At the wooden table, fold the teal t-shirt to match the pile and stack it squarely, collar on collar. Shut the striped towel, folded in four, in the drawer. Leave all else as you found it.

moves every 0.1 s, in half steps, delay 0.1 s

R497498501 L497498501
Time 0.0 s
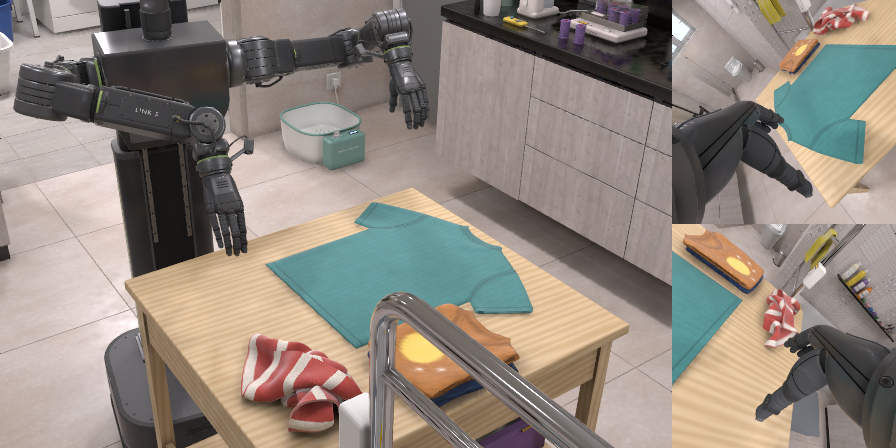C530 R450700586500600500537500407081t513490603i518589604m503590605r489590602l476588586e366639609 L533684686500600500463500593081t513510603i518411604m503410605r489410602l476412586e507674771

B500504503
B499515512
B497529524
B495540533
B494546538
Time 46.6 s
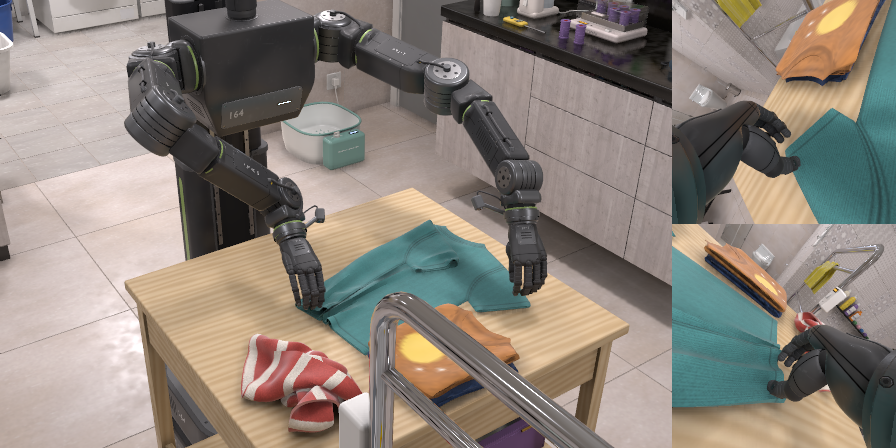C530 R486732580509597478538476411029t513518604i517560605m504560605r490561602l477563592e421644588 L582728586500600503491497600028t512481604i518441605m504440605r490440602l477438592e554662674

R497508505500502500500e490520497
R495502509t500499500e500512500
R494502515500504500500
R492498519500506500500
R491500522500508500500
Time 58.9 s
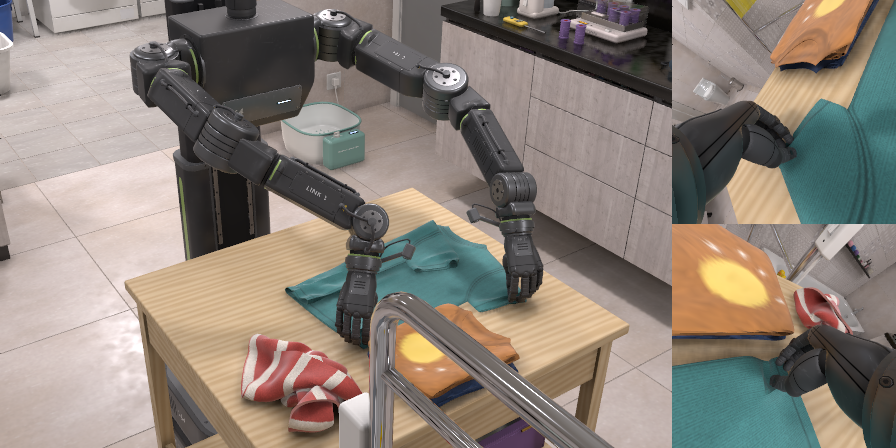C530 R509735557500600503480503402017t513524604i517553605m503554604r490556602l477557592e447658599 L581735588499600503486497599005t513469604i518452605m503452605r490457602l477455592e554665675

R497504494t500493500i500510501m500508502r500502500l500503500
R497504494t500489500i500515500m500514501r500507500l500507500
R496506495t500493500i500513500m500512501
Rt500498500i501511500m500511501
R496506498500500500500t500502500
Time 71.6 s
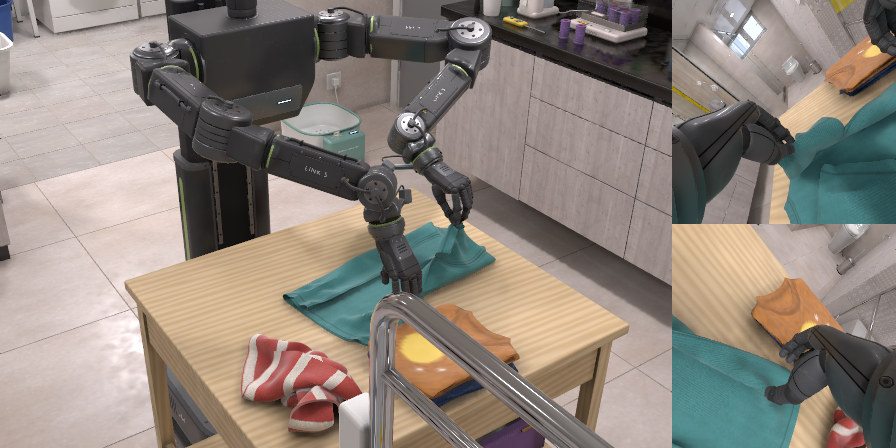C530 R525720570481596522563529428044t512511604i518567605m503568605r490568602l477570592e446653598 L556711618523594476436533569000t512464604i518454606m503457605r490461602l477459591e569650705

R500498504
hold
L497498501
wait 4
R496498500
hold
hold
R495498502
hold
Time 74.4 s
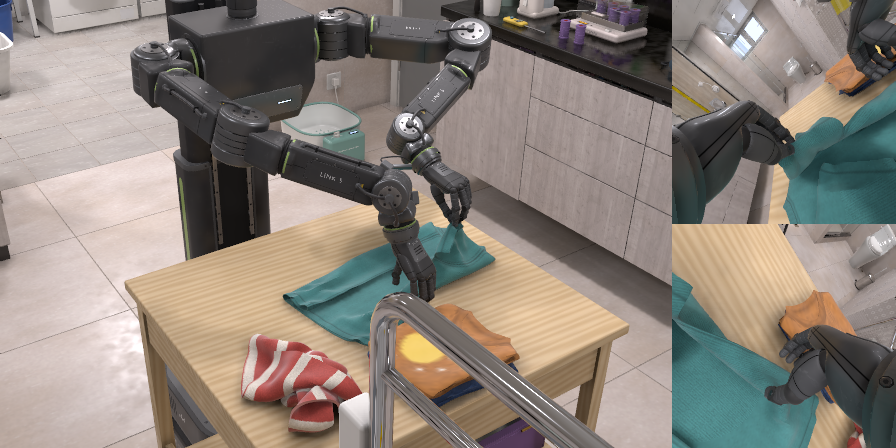C530 R531725577476595520573531440044t512511604i518567605m503568605r490568602l477570592e453658603 L555711619523594475436534569000t512464604i518454606m503457605r490461602l477459591e569650705

R495532509
R493532510
R487526511
R481518515
R475508518
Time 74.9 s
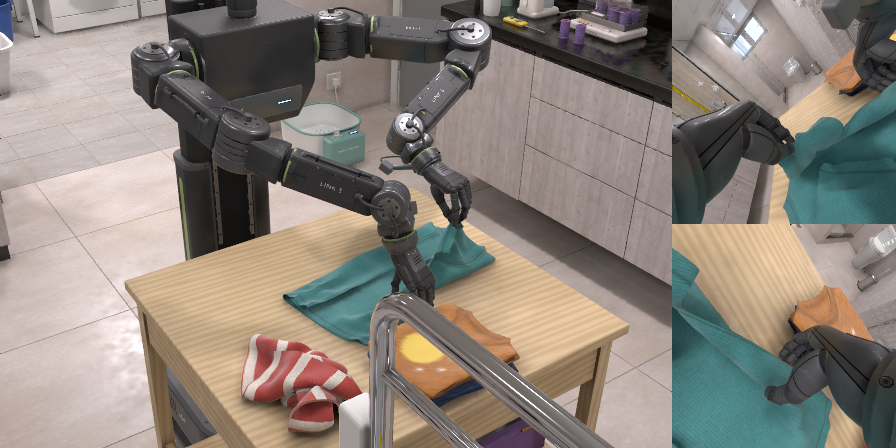C530 R530731579476595520574531440044t512511604i518567605m503568605r490568602l477570592e453661604 L555711619523594475436534569000t512464604i518454606m503457605r490461602l477459591e569650705

R472500524
R470494523
R470490523500500500500
R472486519496502498500
R476482517496504495500
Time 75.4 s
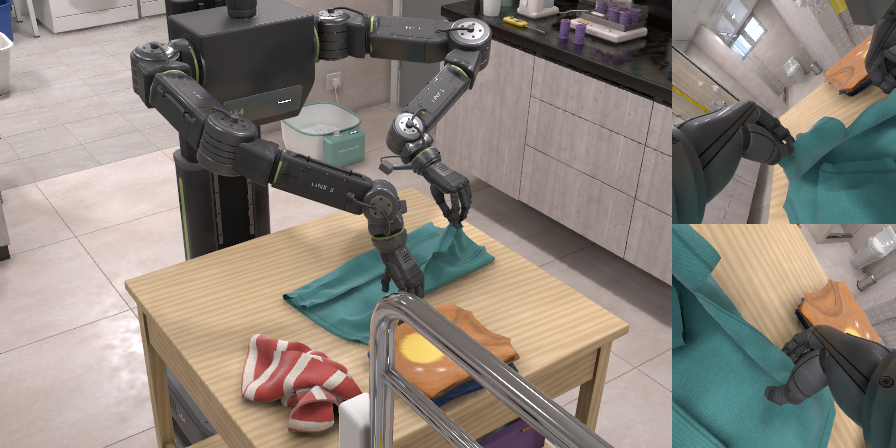C530 R525732582476595519574531440044t512511604i518567605m503568605r490568602l477570592e447660599 L555711619523594475436534569000t512464604i518454606m503457605r490461602l477459591e569650705

R479480514495504493500
R483480516493506492500
R484482514493506492500
R486484513493506492500
R488488510495504493500
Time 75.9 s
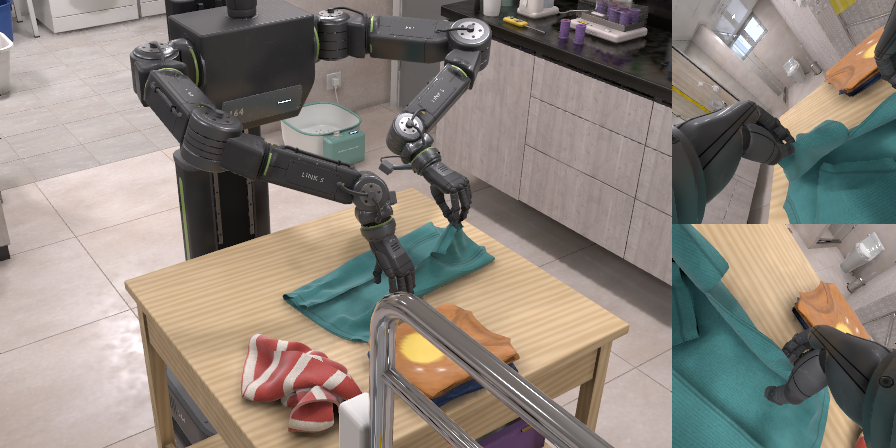C530 R522728585481597516573525436044t512511604i518567605m503568605r490568602l477570592e441655595 L555711619523594475436534569000t512464604i518454606m503457605r490461602l477459591e569650705

R489488508495504493500
R490490506495502493500
R492492507495502493500
R493494505495502493500
R494494503496502495500
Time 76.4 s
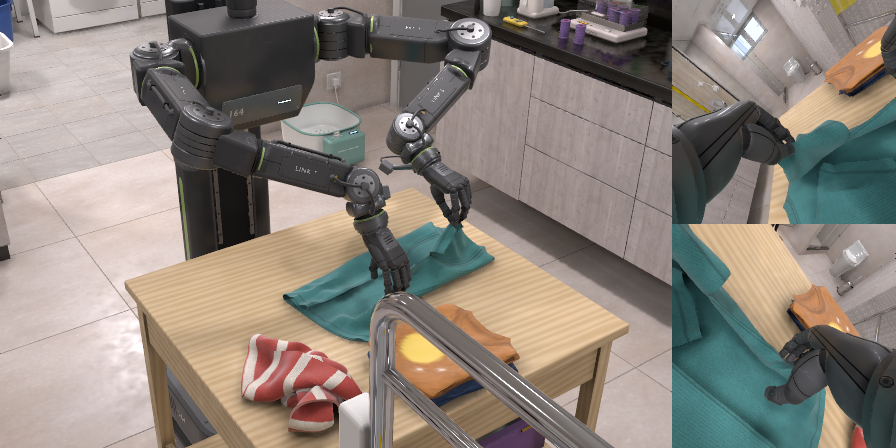C530 R520726587487598512573518434044t512511604i518567605m503568605r490568602l477570592e437653593 L555711619523594475436534569000t512464604i518454606m503457605r490461602l477459591e569650705

R494496503496502495500
R495496504
hold
hold
R497498501
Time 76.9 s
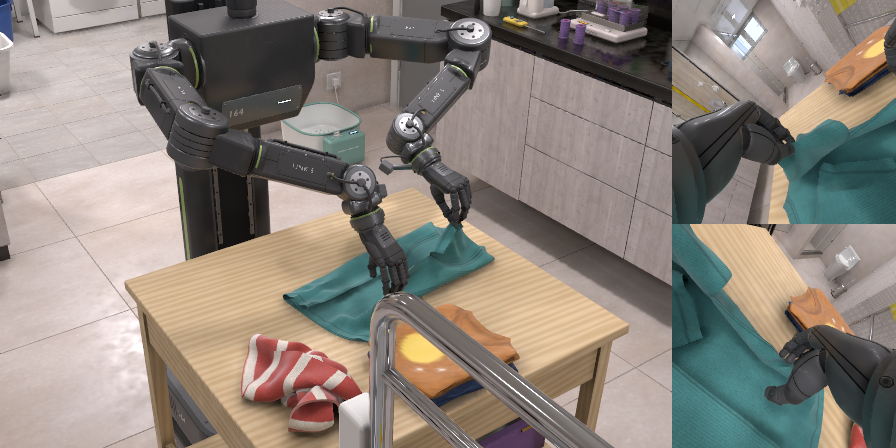C530 R520726587489599510572514433044t512511604i518567605m503568605r490568602l477570592e436653592 L555711619523594475436534569000t512464604i518454606m503457605r490461602l477459591e569650705

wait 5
R495494493497502496500
R492488485496506495500
R489480474492510494500
R486478466493514492500
R482480457491516491500
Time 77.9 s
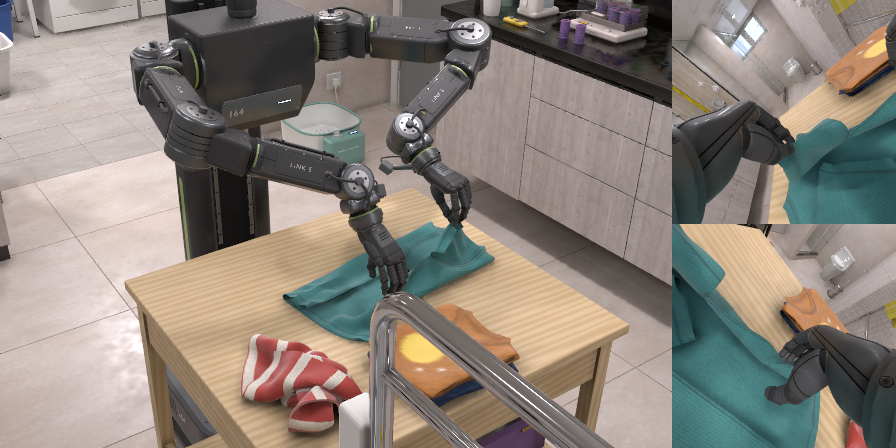C530 R519724585492599508571512430044t512511604i518567605m503568605r490568602l477570592e435652592 L555711619523594475436534569000t512464604i518454606m503457605r490461602l477459591e569650705

R480484451489518490500
R477492445489518492500
R476498442489520492500
R474506441490520493500
R475512444490520493500e488510496
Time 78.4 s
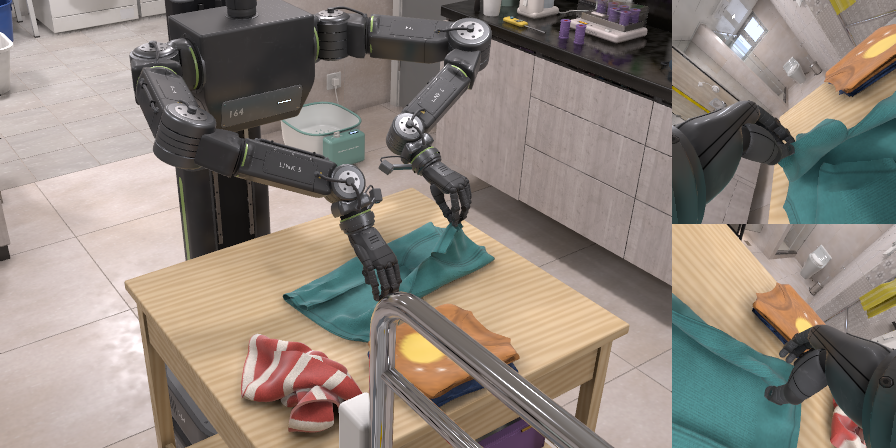C530 R516722575498600502563503422044t512511604i518567605m503568605r490568602l477570592e430652590 L555711619523594475436534569000t512464604i518454606m503457605r490461602l477459591e569650705

R475516449492518494500e492508498 Le501494494
R478520452493516496500
R480518460493514496500
R485520469495510497500
R488514480
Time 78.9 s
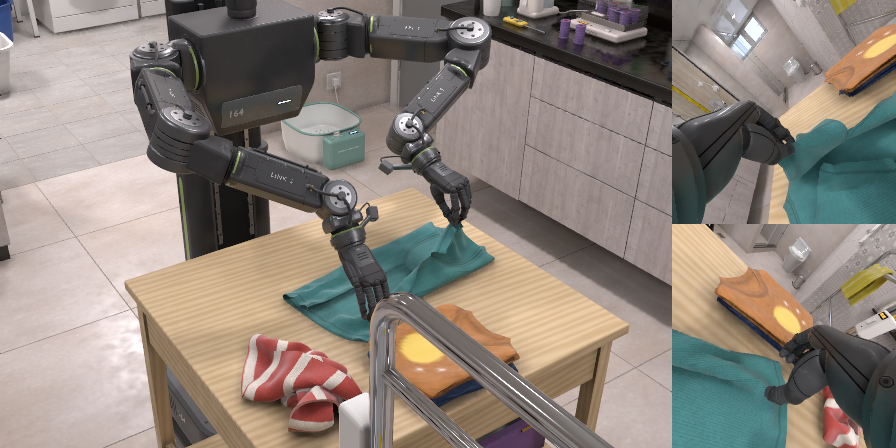C530 R513725565502600497553497415044t512511604i518567605m503568605r490568602l477570592e428654590 L555711619523594475436534569000t512464604i518454606m503457605r490461602l477459591e569649705

R492506489498504499500
hold
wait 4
R499500502
R501500503
hold
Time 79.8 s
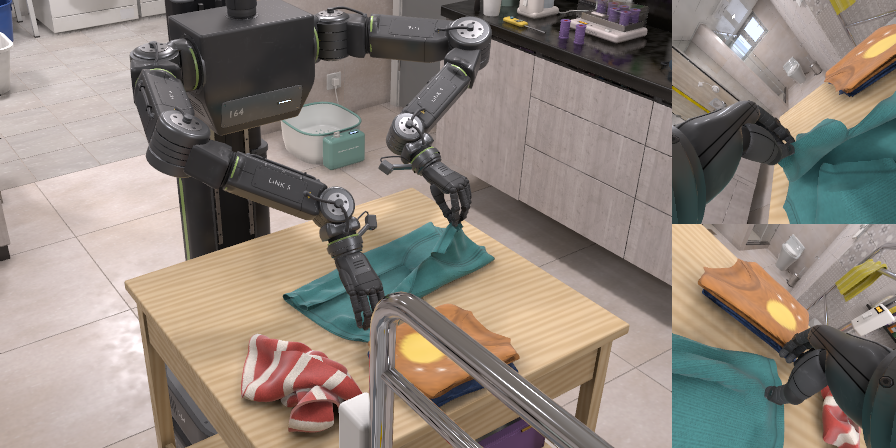C530 R511727561502600495550495413044t512511604i518567605m503568605r490568602l477570592e428655590 L555711619523594475436534569000t512464604i518454606m503457605r490461602l477459591e569649705

hold
hold
R497502501
R499508502
R498514504
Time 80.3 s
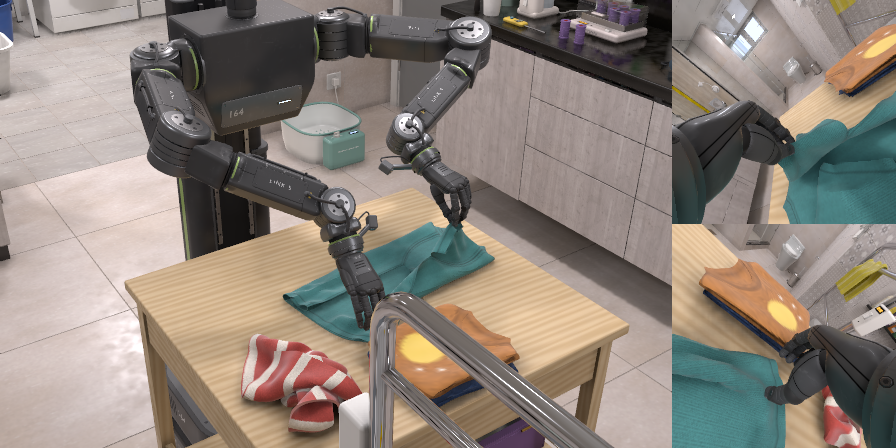C530 R511727562503600495550495413044t512511604i518567605m503568605r490568602l477570592e428655590 L555711619523594475436534569000t512464604i518454606m503457605r490461602l477459591e569649705

R498518504
R498522504
R498526504
R499526502502500501500
R499524502
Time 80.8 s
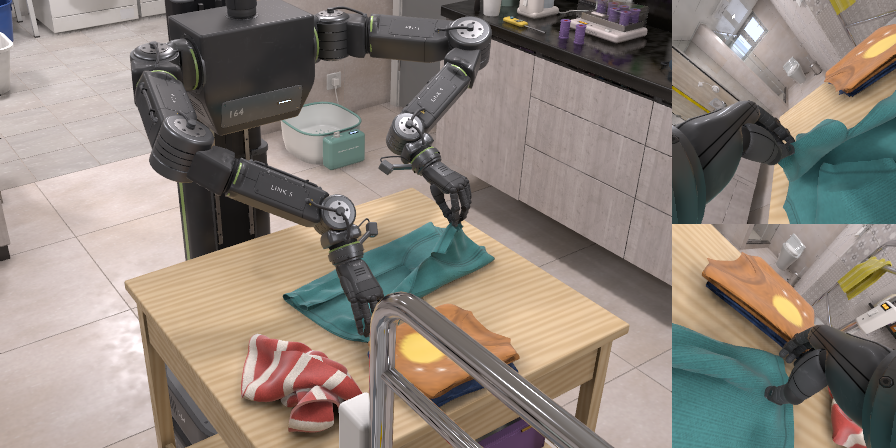C530 R511732562502600495550495413044t512511604i518567605m503568605r490568602l477570592e429658590 L555711619523594475436534569000t512464604i518454606m503457605r490461602l477459591e569649705

R499520502
R498516504
hold
hold
R497506501t501500500
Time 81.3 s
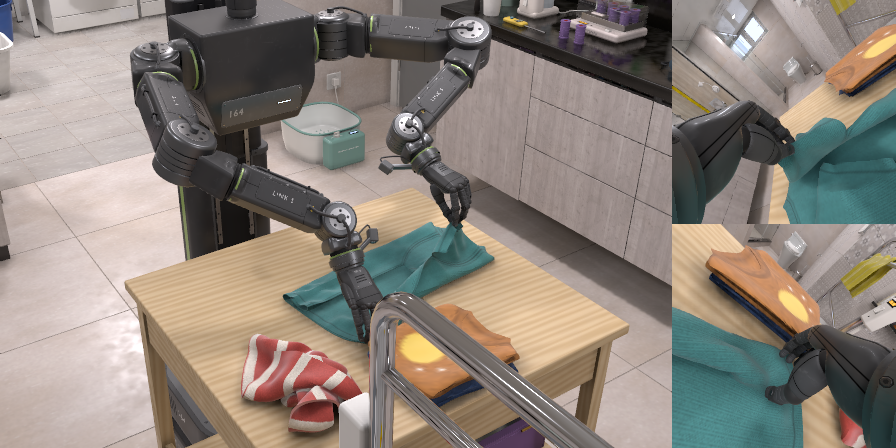C530 R512735562502600496550496413044t512511604i518567605m503568605r490568602l477570592e430660591 L555711619523594475436534569000t512464604i518454606m503457605r490461602l477459591e569649705

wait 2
Rt501499501
Rt501501501r500498500l500499500
Ri500499500m500499500r500499500
R496506503t501502500i500497500m500497500r500497500
Rt501506499m500498499r500495500l500494499
R496506503t502514498i500494499m500496499r500495500
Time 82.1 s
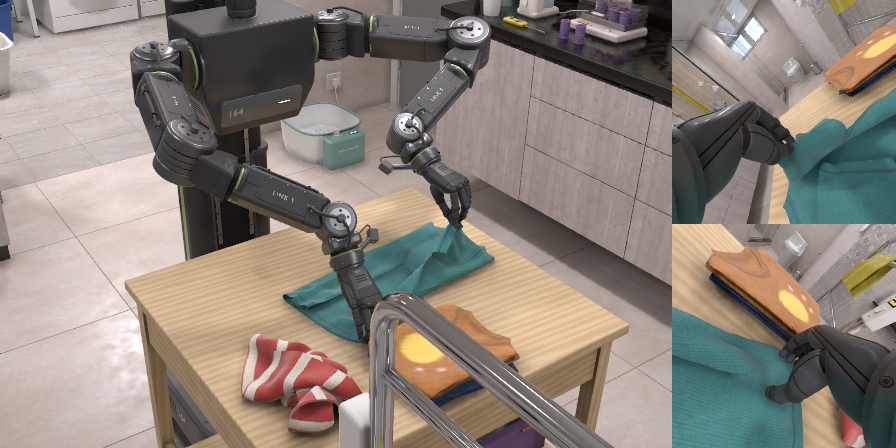C530 R512735562502600497550496413042t512512605i518566605m503567605r490567602l477569592e430660591 L555711619523594475436534569000t512464604i518454606m503457605r490461602l477459591e569649705

Rt502520497i500491499m500495499r500496500l500495500
Rt502516497r500497500l500497500
Rt501507499m500496500r500495500l500495500
Rt500499501m500497500r500494500l500494500
Rt499496502
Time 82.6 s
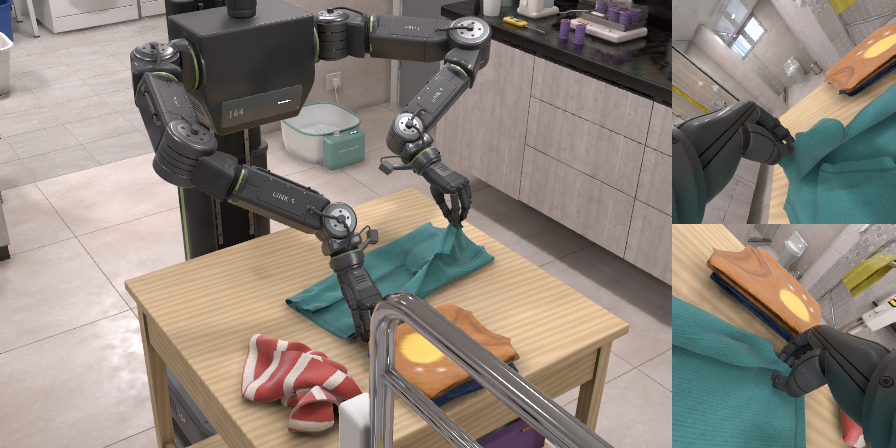C530 R512735562502600496550496413017t514530602i518557604m503561604r490560602l477561592e430661591 L555711619523594475436534569000t512464604i518454606m503457605r490461602l477459591e569649705

Rt499496502i500500501r500497500l500497500
R496502503t499494502i500501501m500500501r500501500l500501500
Rt499490502i500504501m500502501r500505500l500505500
Rt499488502i500505501m500504501r500508500l500508500
R495504502t500488501i500505500
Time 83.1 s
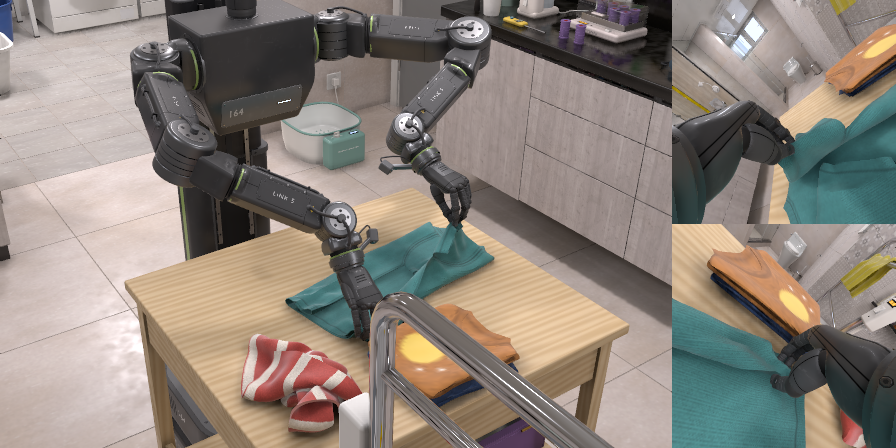C530 R512735562502600496550496413021t513526604i518559605m503560605r490558602l476560592e430661591 L555711619523594475436534569000t512464604i518454606m503457605r490461602l477459591e569649705

Rt500489501i500504500m500503500
Rt500489501i500502500
Rt500490501
Rt500496501i500498500m500498500r500498500l500498500
R496506503t500505500i500497500m500499500r500494500l500495500
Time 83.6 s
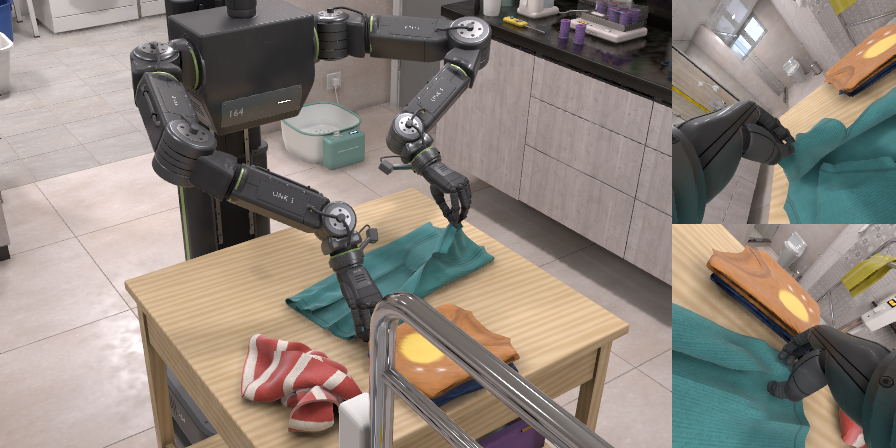C530 R512735562502600496550496413033t513517604i518563605m503563605r490563602l476564592e430660591 L555711619523594475436534569000t512464604i518454606m503457605r490461602l477459591e569649705

R495506504t501513498i500494499m500497500
Rt502518496i500492498m500496499
Rt501513497r500498500l501497500
Rt500504500i500497500m500497500r500497500l501496500
Rt499497502i500500501r500497500
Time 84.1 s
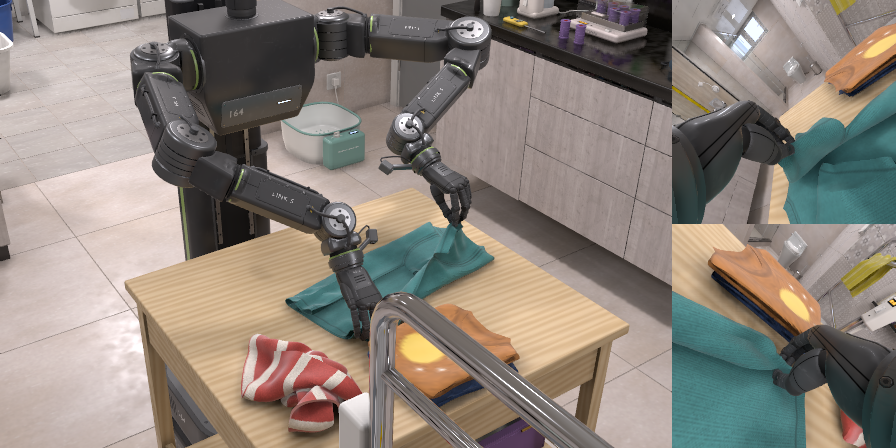C530 R511735563502600496550496413011t514533601i518555604m504558604r490557602l477559592e429661591 L555711619523594475436534569000t512464604i518454606m503457605r490461602l477459591e569649705

Rt499495502r500497500l500497500
Rr500497500
Rt500495501i500501500r500500499l499500500
Rt500492501i500502500m500501500r500503500l500503500
Rt499490502i500503501r500506500l500505500
Rt499490502i500503501m500501501l500505500
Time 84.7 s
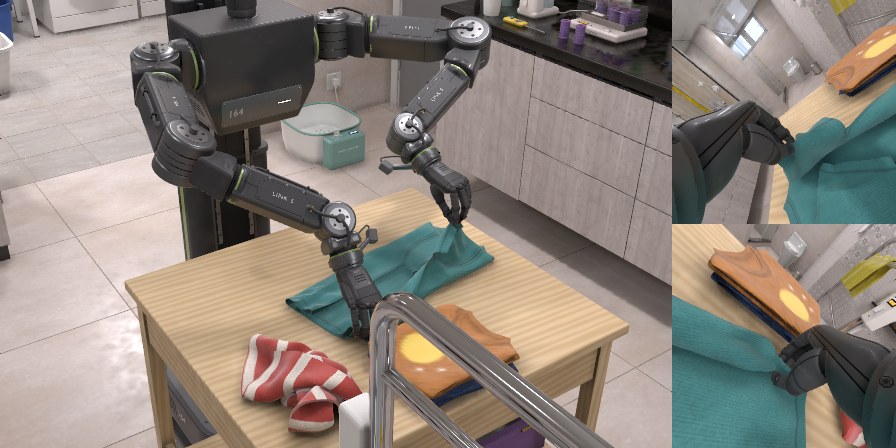C530 R511735563502600496550496413014t513529603i518555605m504557605r490554602l477556592e429661591 L555711619523594475436534569000t512464604i518454606m503457605r490461602l477459591e569649705

Rt499490502i500503501m500501501l500503500
R496504503t500492501i500501500m500499500r500499500l500499500
Rt500493501i500499500m500498500
R495504504t500498501i500497500m500497500r500497500l500497500
Rt500502500m500499500r500495500l500495500
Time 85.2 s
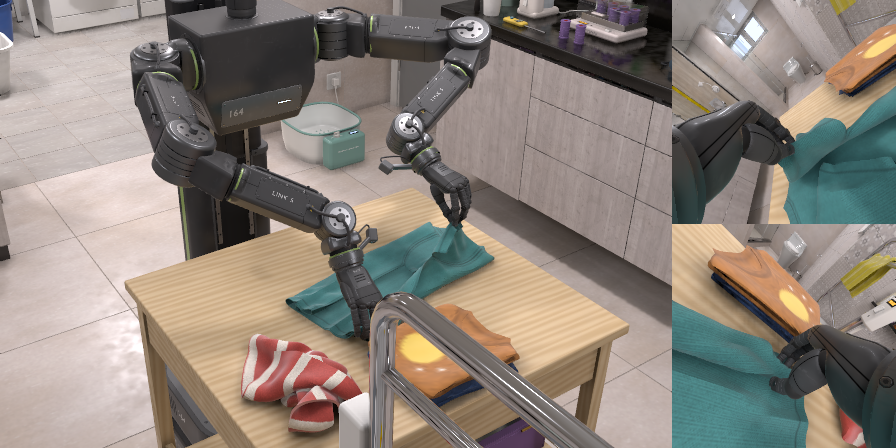C530 R511735563502600496550496413022t512523604i518558605m504557605r490558602l477559592e429661591 L555711619523594475436534569000t512464604i518454606m503457605r490461602l477459591e569649705

Rt501510498i500494498m500498499r500495500l500495500
R495504504t502516495i500491497m500496498r500496500l500496500
R496504503
Rr500498500l500498500
Rt500503500i500498500m500499501r500498500
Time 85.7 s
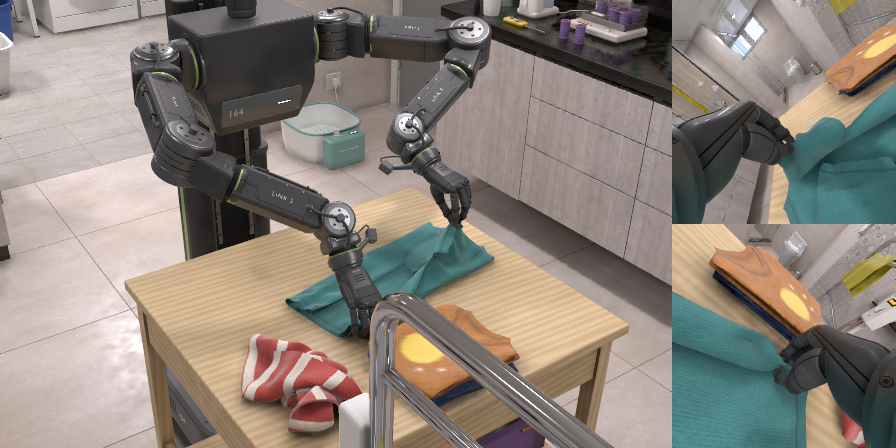C530 R511735563502600496550496413003t514536601i518550603m504553603r490552602l476553592e429661591 L555711619523594475436534569000t512464604i518454606m503457605r490461602l477459591e569649705

Rt500501500
Rt500502500r500498500l500498500
Rt500501500m500498500r500498500
Rt500498501i500500501m500499500r500498500l501498500
Rt499497502
Rt499496502i500501501m500500501r500499500
Rr500498500l500499500
Rm500499501l500498500
Rm500499500r500498500
hold
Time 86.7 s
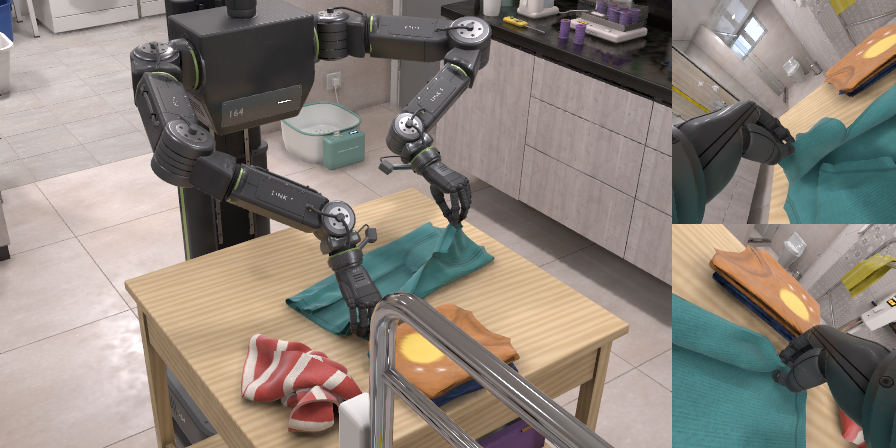C530 R511735563502600496550496413005t513533603i518550605m503552605r490547602l477549592e429661591 L555711619523594475436534569000t512464604i518454606m503457605r490461602l477459591e569649705

Rt500499500i500499500m500499500l500499500
Rt500504498i500496499m500498499
Rt501510496i499493498m500496499
Rt501513495i499492498m500496499
hold
Ri500493497r500499500
R496500500t502513495m500496499l500499500
Ri500492497r500499500
R497500501
hold
Rr500499500l500499500
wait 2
R496496503496496498500 L496498503t503481492
R494492503494494495500 L495500504499498497500t502482492i499512495
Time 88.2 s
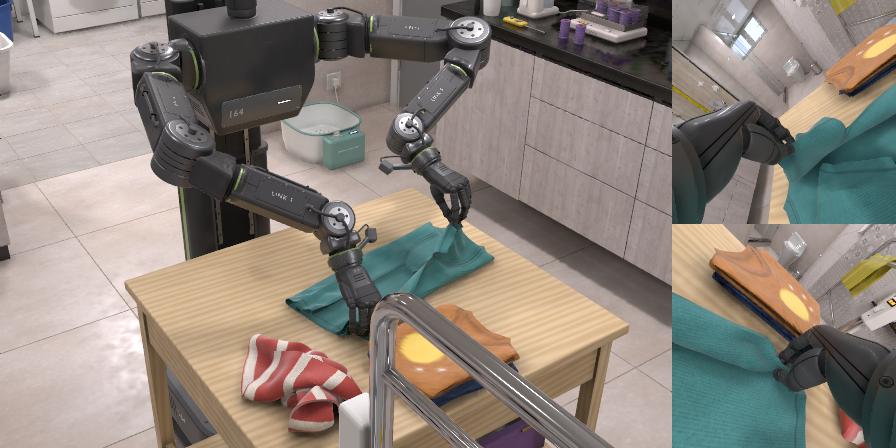C530 R511735563502600496550496413001t513535603i518548605m503549605r490544603l477545592e429661591 L555711619523594475436534569000t512464604i518454606m503457605r490461602l477459591e569649705

R491486504490490493500 L495500506497498496500
R490480506487488491500m500496498e480488492 L491502509496498495500t502483492r500501500l500501500
R489478508483486489500 L490502511494498495500
R488476510480484487500 L490502511494496495500
R486478509479482484500 L490502511492496494500t502484493
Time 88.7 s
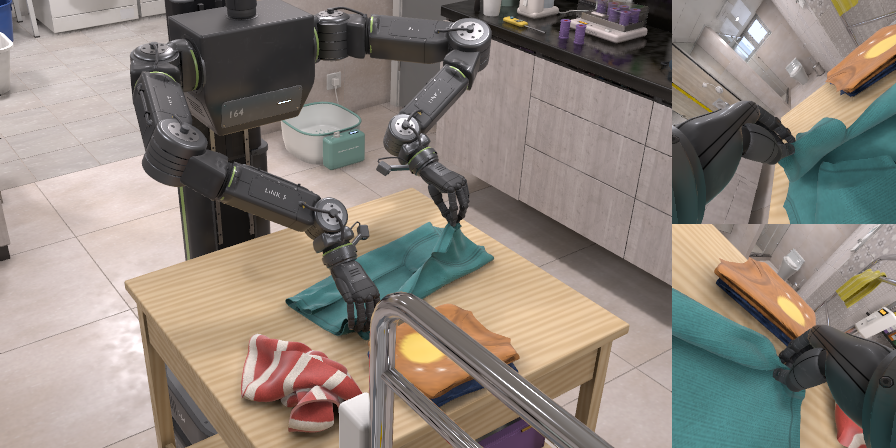C530 R510733564507599489555487417001t513535603i518548605m503549605r490544603l477545592e425659589 L554711620526593473436537567000t513464604i519454606m503457605r490461602l477459591e569650705

R486480509479482484500 L487502511492496494500e497508489
R486484509480482483500 L484504510492498494500e496482473
R486486509480484483500t501513495 L485504510494498495500m501504498e487450455
R488488510480484483500 L485504508494498495500e477418432
R488492510482486484500 L492502511497496494500e461398414
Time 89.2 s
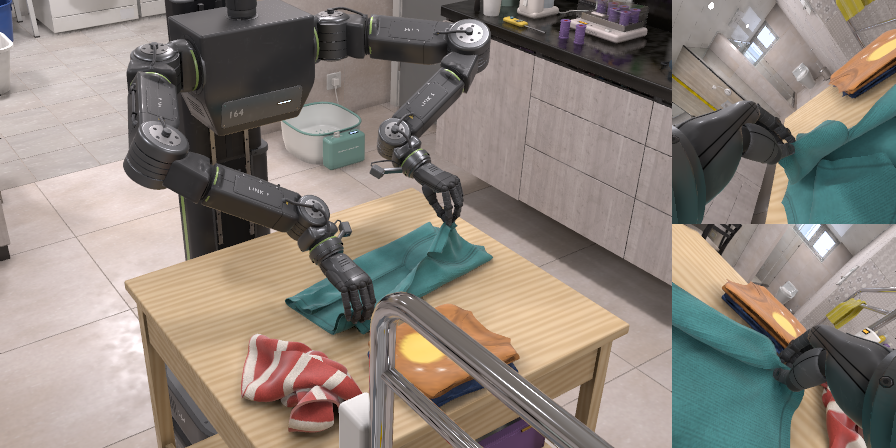C530 R508729565520595477562470427001t514535603i518548605m503549605r490544602l477545592e417660588 L552712621530590469436543564000t513464604i519454606m503456605r490462602l477460591e569649702

R489494508485488485500r500499500 L497500510497496494500e457404419
R492496507489492487500 L502496510e459424436
R493498505m501495499 Le473454461
hold
Rm501495498
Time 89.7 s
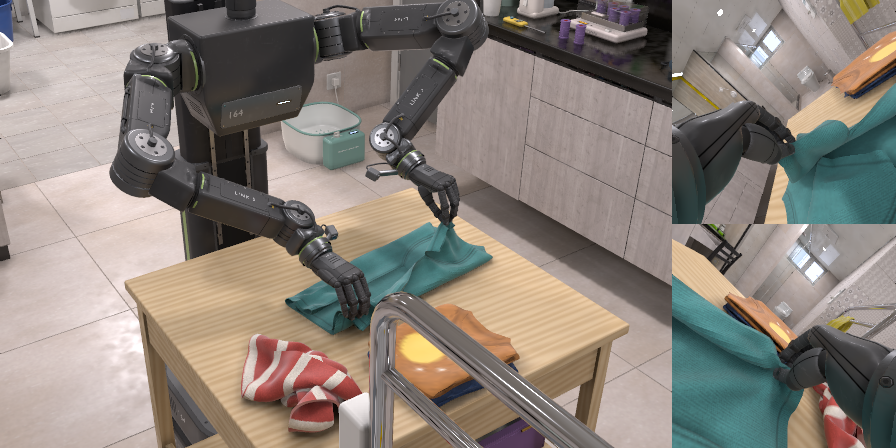C530 R507728566530590469563457436001t514536603i518549605m503549605r490543603l477545592e411664588 L551713623533589467437547562000t513464604i519454606m504456605r490462602l477460591e562633689

Ri499490497l500499500
hold
Rt501513494
Rt501514494
Rm500495498
R500498500
R501498498r500499500 L501500498 B499500500
R504498493 L503500495 B497500500
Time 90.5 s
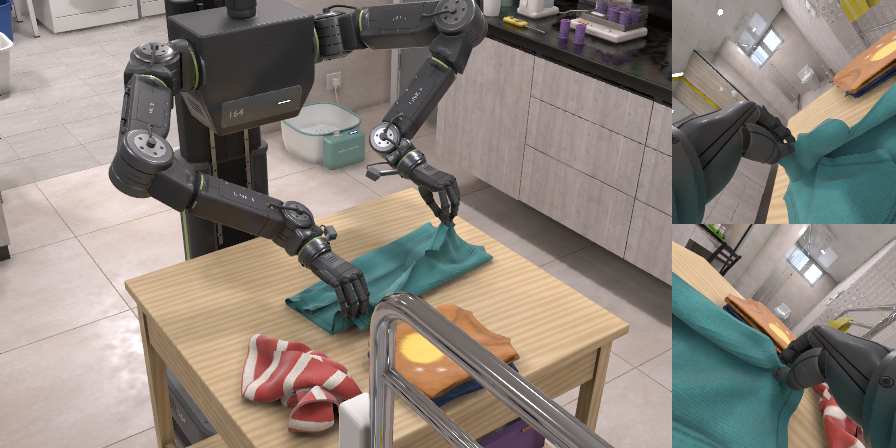C530 R507728566531590469563456436000t514535603i518548606m503548605r490543602l477544592e411664588 L552713623533589468437546562000t513464604i519454606m504456605r490462602l477460591e561631688

R506498489 L506498489 B494500500
R507498486 L507498486498500499500 B491500501
R510496481 L510498481 B489500501
R513498475 L515498476e493500487 B488500500
R516498470 L518498471 B487500500
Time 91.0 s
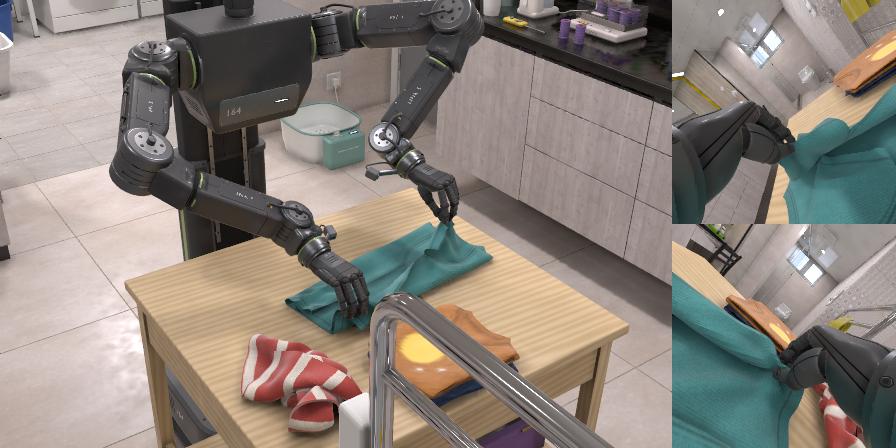C530 R507728566531590469563456436000t514535603i518548606m503548605r490542602l477544592e410664591 L551713624534588467437547562000t513464604i519454606m504456605r490462602l477460591e559632691

R518500466 L520498466 B486500501
R519498465 L519498465 B485500501
R519498467e528498503 L520498466 B485500501
R519496467e532496503 L519498467 B485499501
R518498466 L519498467 B486499500
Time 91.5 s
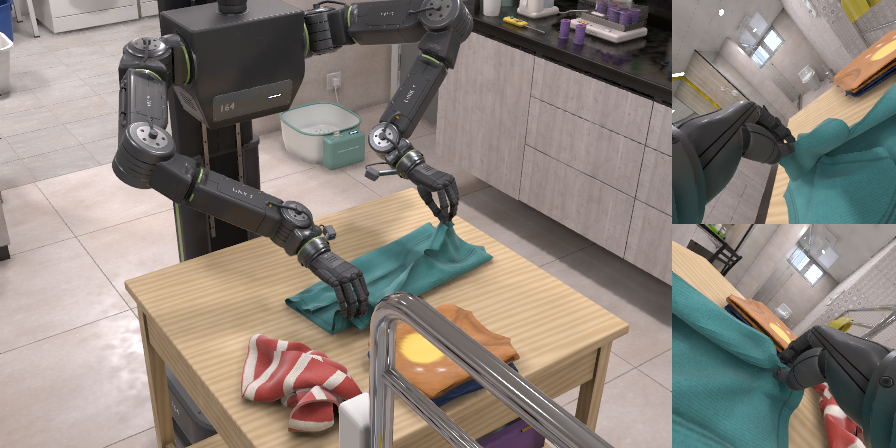C530 R507728567531590469564456436000t514535603i518548606m503548605r490542602l477544592e410664598 L551713624534588467436547561000t513464604i519454606m504456605r490462602l477460591e554632695

R517496468 L517498468 B487500500
R515498472 L515498472e492502485 B489500501
R514498478 L515498476e493498487 B491500501
R509498482 L512498481 B493500500
R507498488 L507498488 B496500500
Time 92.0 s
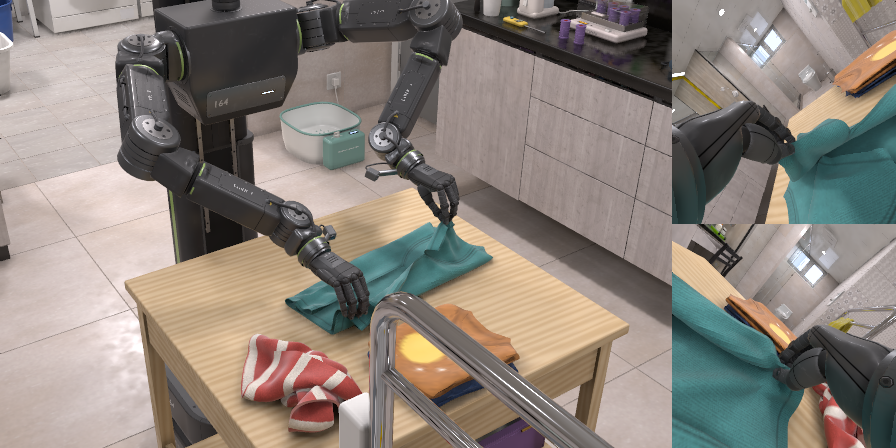C530 R507728566531590469564456436000t514535603i518548606m503548605r490542602l477544592e411664604 L551713623534588467436547561000t513464604i519454606m504456605r490462602l477460591e549632699

hold
hold
hold
R497498501 L499498502
hold
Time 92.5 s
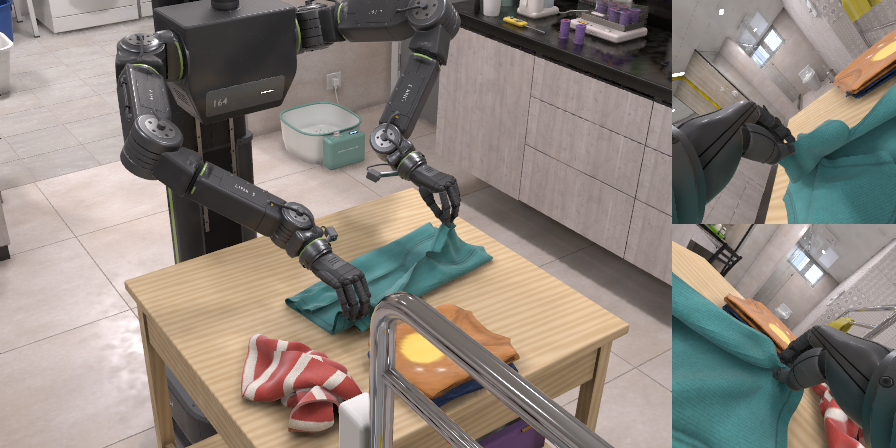C530 R507728565531590469564456436000t514535603i518548606m503548605r490542602l477544592e412664605 L552713622534588467436547561000t513464604i519454606m504456605r490462602l477460591e548632699

hold
hold
hold
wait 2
L497498501e516528517
Le533566540
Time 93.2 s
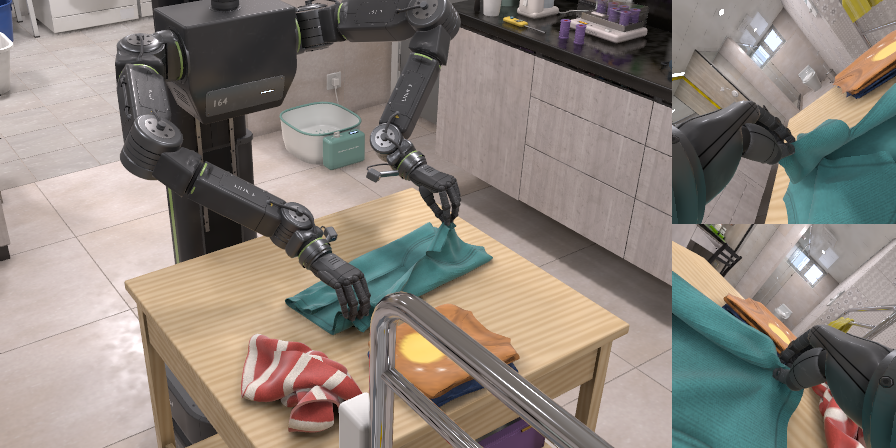C530 R507728565531590469564456436000t514535603i518548606m503548605r490542602l477544592e412664605 L552713622534588467436547561000t513464604i519454606m504456605r490462602l477460591e548632699

Le544596562
Re506500501 L501498503e540610566
Le528614562
Le518614559
Le509614557
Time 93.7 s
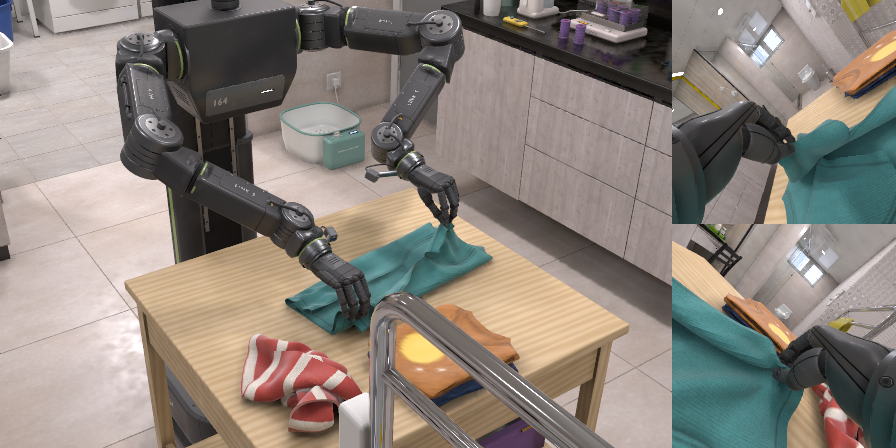C530 R507728565531590469564456437000t514535603i518548606m503548605r490542602l477544592e412664605 L551713622533589468436546561000t513464604i519454606m504456605r490462602l477460591e555649709

Le498614551
Le487616545
Le479614541
Le471612534
Le462610530
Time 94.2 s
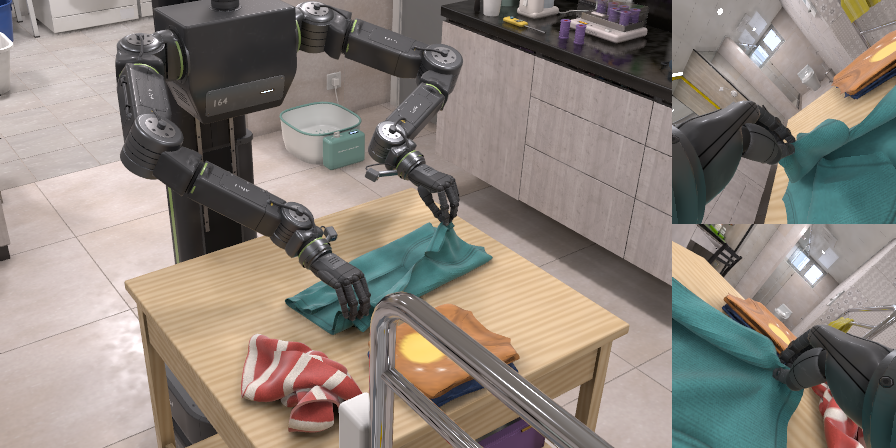C530 R507728565531590469564456436000t514535603i518548606m503548605r490542602l477544592e412664605 L551713622533589468436546562000t513464604i519454606m504456605r490462602l477460591e555671718

Le451612524
Le440612520
L501500503498500499500e427614514
Le415614507
L501500503e401612500
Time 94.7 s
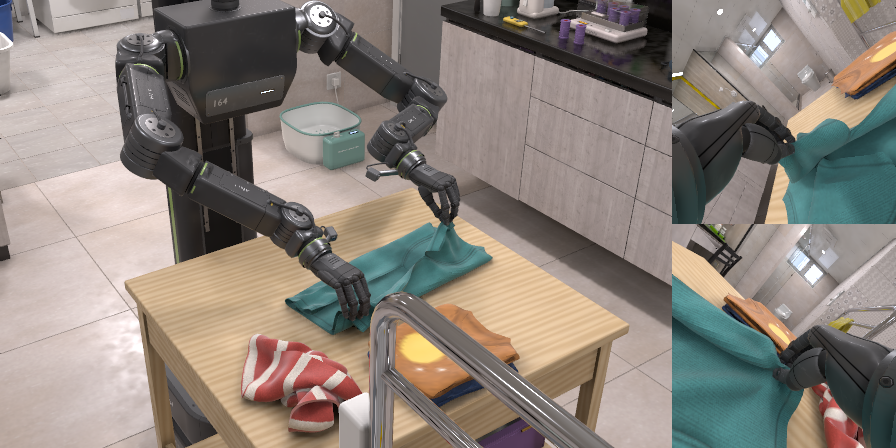C530 R507728565531590469564456436000t514535603i518548606m503548605r490542602l477544592e412664605 L551712622533589468436546562000t513464604i520454606m504456605r490462602l477460591e545692723

Le387606491
Le400582488
L500502504
hold
hold
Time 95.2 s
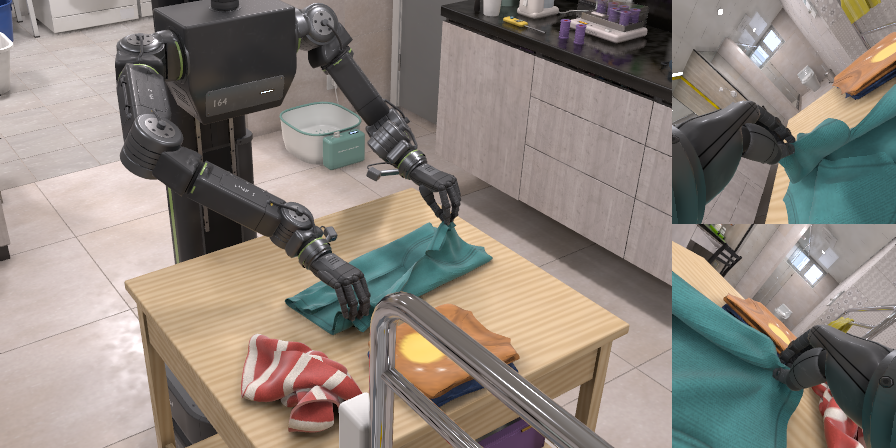C530 R507728565531590469564456436000t514535603i518548606m503548605r490542602l477544592e412664605 L552712622533589467437546562000t513464604i520454606m504456605r490462602l477460591e528710723

hold
hold
hold
R498498504498498499500 L495500504499498497500
R498498504497496496500 L494502508497498496500
R496500503496494495500 L490504511494498495500
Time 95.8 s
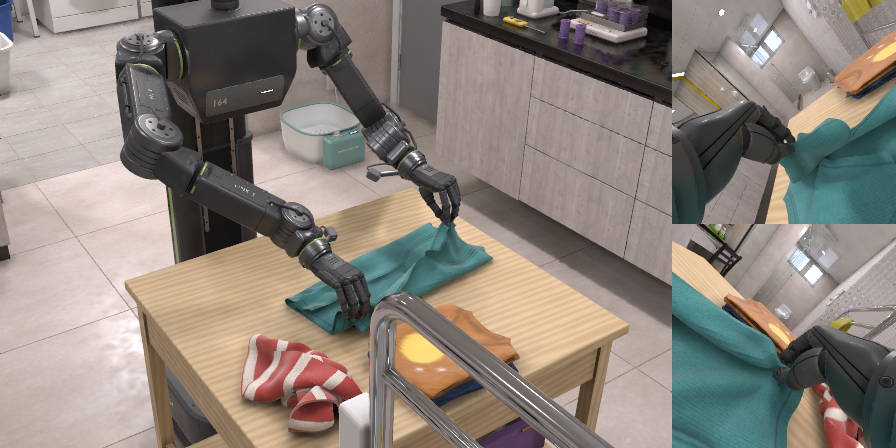C530 R507728565531590469564456437000t514535603i518548606m503548605r490542602l477544592e412664605 L552713622534588467436547561000t513464604i520454606m504456605r490462602l477460591e526712723

R496500503494494495500 L488506514492496494500
R496500503493492492500 L485508515491496491500
R495502504491490491500 L484512518491496491500
R496502503492490489500 L483514520492496489500
R496502503490488488500 L480516521490494488500
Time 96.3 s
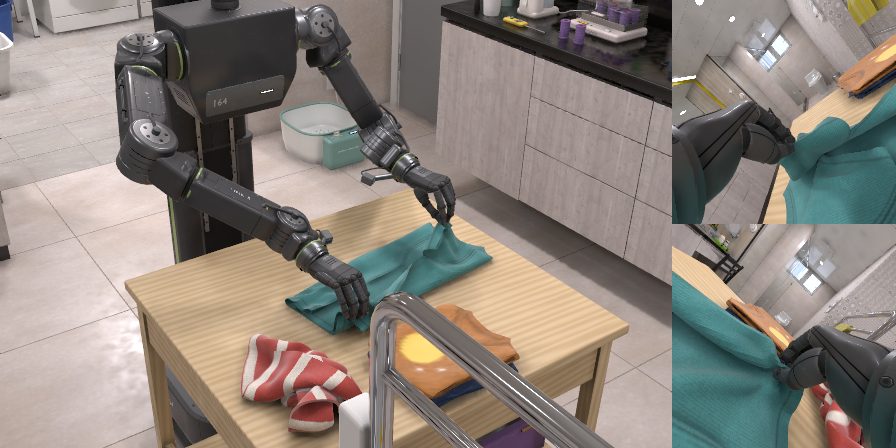C530 R507728565536587467565451442000t514535603i518548606m503548605r490542602l477544592e409667605 L550714625539585464437553557000t513464604i520454606m504456605r490462602l477460591e523714726

R496502503490488488500 L480518521490494488500
R494502503490486488500 L480522521490494488500
R494502503489486487500 L480524521489494490500
R495502504490486485500 L480524521489494490500
R495502504491486486500 L478526520491494491500
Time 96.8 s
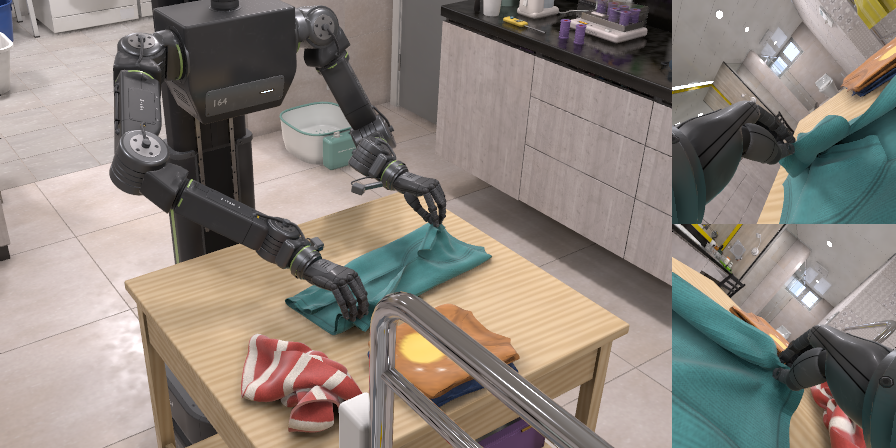C530 R507728566546582465565442451000t514535603i518548606m503548605r490542602l477544592e405673606 L547718628547579461440561551000t513464604i520454606m504456605r490462602l477460591e518717732

R494502503491488486500 L480528521492494489500
R494502503491488486500 L481530519494494490500
R495502504492488489500 L482530518493494492500
R496502503492490489500 L484528517495496493500
R496502503494492490500 L486524513495496493500
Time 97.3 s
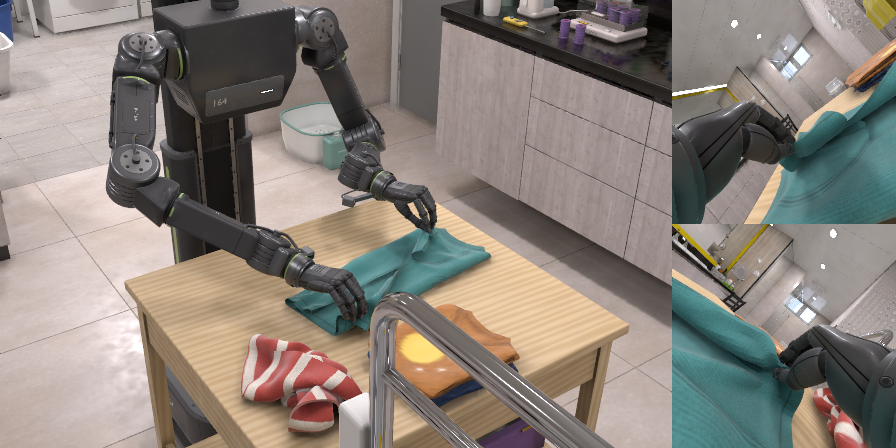C530 R506729566556575465564434460000t514535603i518549606m503548605r490542602l477544592e401681609 L543724632553574458442567546000t513463604i520454606m504456605r490462602l477460591e513720736

R496502503496494491500 L487522511
R496502503497494494500 L491518509497498496500
hold
L497506505
hold
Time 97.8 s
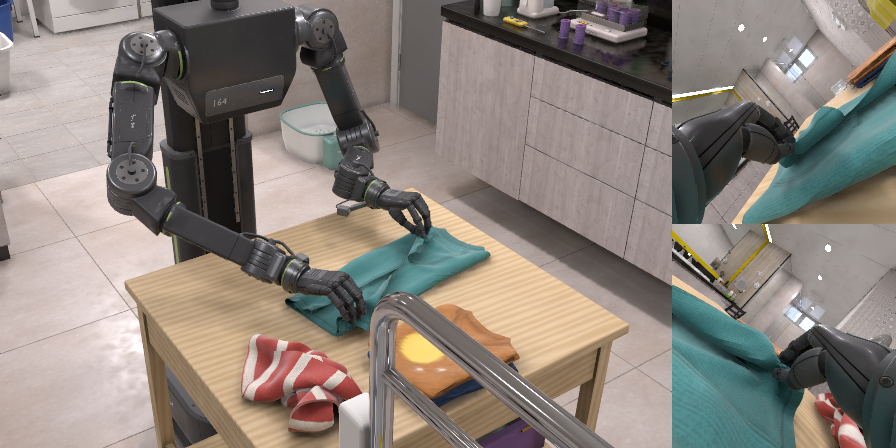C530 R506729566561571466562430465000t514535603i518549606m503548605r490542602l477544592e399687612 L541728634556571458444571543000t513463604i520454606m504456605r490462602l477460591e510721738

hold
L499498502
hold
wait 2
R500496504
L501498503
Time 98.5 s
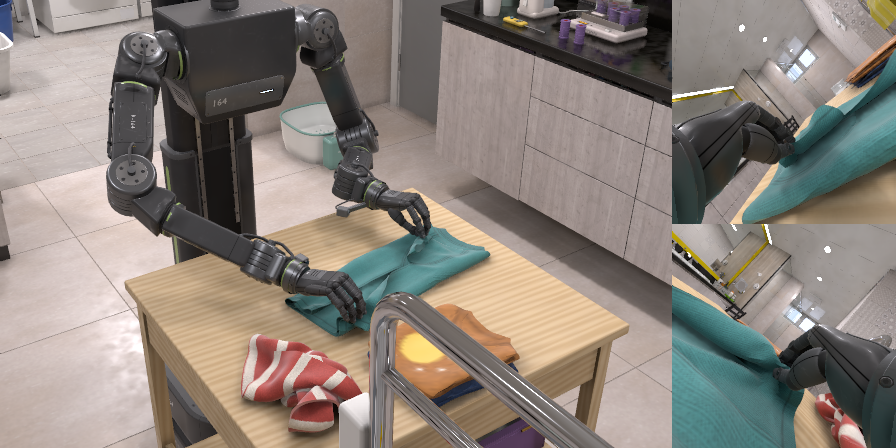C530 R506729566562571466562429465000t514535603i518549606m503548605r490542602l477544592e399687612 L541728634557571458444571543000t513463604i520454606m504456605r490462602l477460591e510721739

hold
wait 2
Li497511496
Rt500509497i500493497m500497499r500503500l500502500 Lt501490496i498507497m500502499r500496500l499497501
Rt499499500i500499499m500501500r500507500l500505500 Lt501501499i498500499m500496500r500493500l499493501
Rt499492501i500503500m500503500r500507500l500507500 Lt500509500i499495499m500493500r500490500l500491500
